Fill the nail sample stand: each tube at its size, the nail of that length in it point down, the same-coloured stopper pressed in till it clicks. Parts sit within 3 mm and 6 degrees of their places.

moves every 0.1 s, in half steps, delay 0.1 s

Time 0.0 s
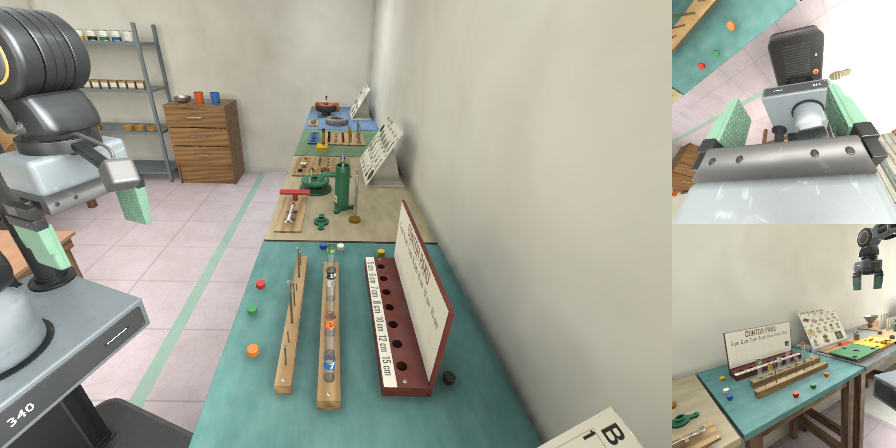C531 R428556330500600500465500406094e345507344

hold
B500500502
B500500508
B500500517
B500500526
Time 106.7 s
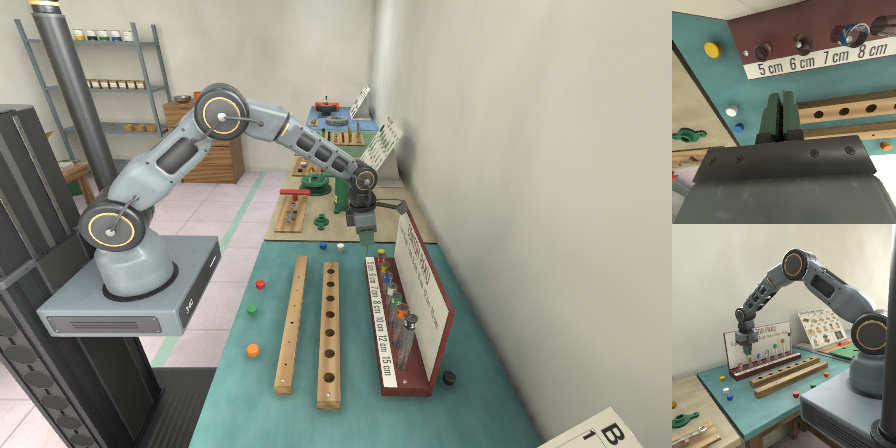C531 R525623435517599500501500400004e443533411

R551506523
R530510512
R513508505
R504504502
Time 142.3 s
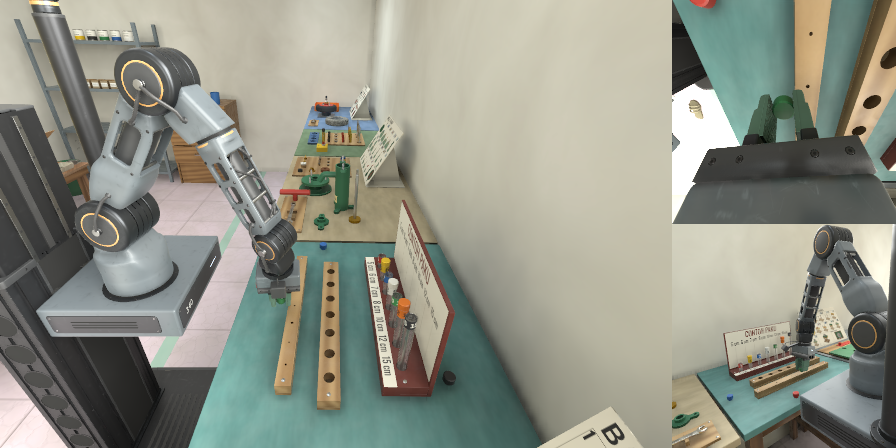C531 R468640394498598517599500512023e427518390

R546482493501536498500
R545482495501536498500
R544482494500536500500
R544482494500536500500
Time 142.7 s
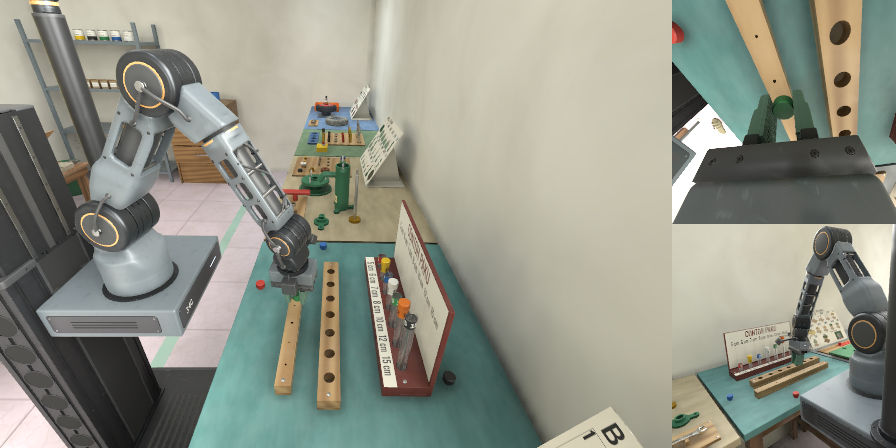C531 R480636393503598518598500482023e428519390

R544482494500534500500
R542482494500534500500
R542482494500536500500
R542480494500536500500
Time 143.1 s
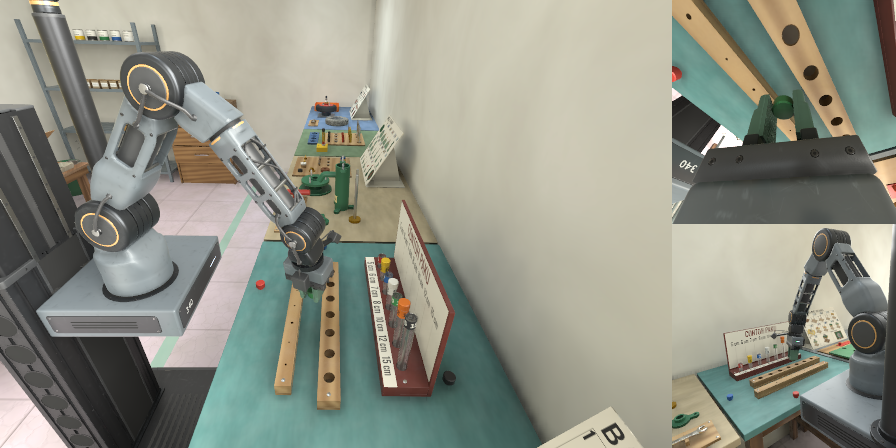C531 R489632391507598516590500457023e429519390

R540480493500536500500
R540480493500536500500
R542482494500534500500
R544484494500534500500
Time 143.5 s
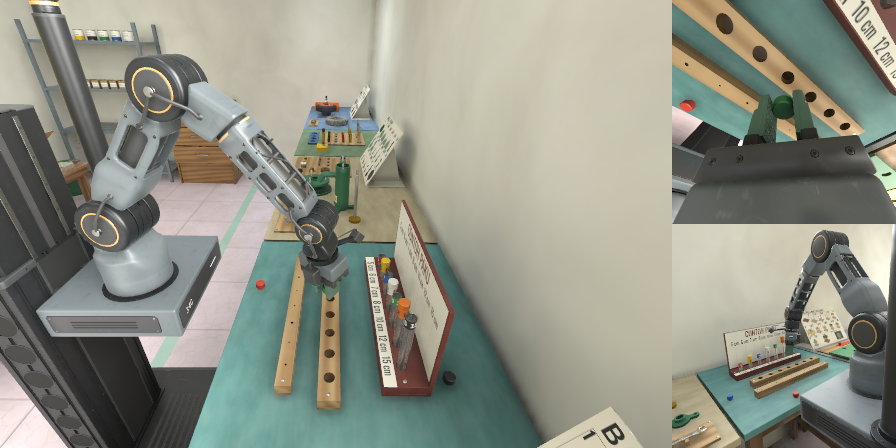C531 R498627390511598513575501434023e430520390

R544484492501536498500
R545484491499536497500
R547486491500536500500
R549488492500536500500
